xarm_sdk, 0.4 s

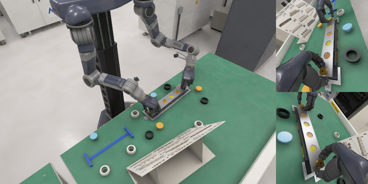R 422 -57 50, 0 0 -100, 70 71 0, 35, tips 15 22 124, 23 71 126, 7 72 125, -10 40 66, -22 39 59. L 422 258 47, 0 0 -100, -52 85 0, 34, tips 15 -22 124, 23 -72 125, 6 -72 125, -10 -40 66, -22 -39 59. Base. Camera 890 -544 906, -53 45 -72, 67 75 -3
right.set_servo_cartesian([422.2, -57.3, 49.6, -179.9, 0.2, 135.3])
right.set_gripper_position(309)
right.move_thumb(15.1, 21.8, 124.3)
right.move_index(23.4, 71.5, 125.5)
right.move_middle(6.5, 71.9, 125.4)
right.move_ring(-9.8, 40.0, 66.2)
right.move_little(-21.6, 39.4, 59.4)
left.set_servo_cartesian([421.5, 258.5, 46.9, 179.9, 0.1, -148.6])
left.set_gripper_position(305)
left.move_thumb(14.9, -22.2, 123.9)
left.move_index(23.3, -71.5, 125.3)
left.move_middle(5.9, -71.7, 124.8)
left.move_ring(-9.8, -40.1, 66.0)
left.move_little(-21.5, -39.0, 59.2)
base.move(0.0, 0.0, 0.0)

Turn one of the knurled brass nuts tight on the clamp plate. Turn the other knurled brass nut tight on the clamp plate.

right.set_servo_cartesian([422.6, -58.4, 49.3, -180.3, 0.1, 162.7])
right.set_gripper_position(308)
right.move_thumb(15.2, 21.5, 124.3)
right.move_index(23.2, 70.7, 125.5)
right.move_middle(6.0, 71.8, 125.4)
right.move_ring(-9.9, 40.0, 66.0)
right.move_little(-21.5, 39.4, 59.5)
left.set_servo_cartesian([422.9, 257.7, 48.4, 179.9, 0.0, -121.2])
left.set_gripper_position(302)
left.move_thumb(15.0, -22.7, 123.9)
left.move_index(23.8, -71.4, 125.3)
left.move_middle(5.9, -71.0, 124.8)
left.move_ring(-9.8, -40.2, 65.8)
left.move_little(-21.4, -39.0, 59.3)
base.move(0.1, 0.0, 0.0)
